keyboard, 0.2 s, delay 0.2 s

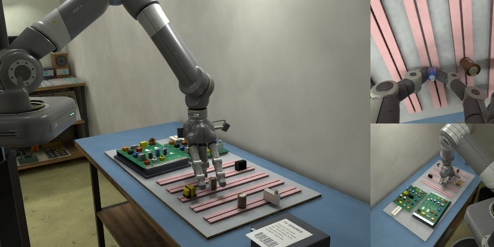R 30 456 1072, 1 100 -4, 27 -4 -96, 9, tips 0 -18 175, 30 120 161, 0 15 177, -30 122 160. Base. Camera 1301, -1 27 96, 100 3 0

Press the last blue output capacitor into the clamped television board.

> r5 x9 index 0 -4 3 middle 0 -1 0 ring 0 -4 3
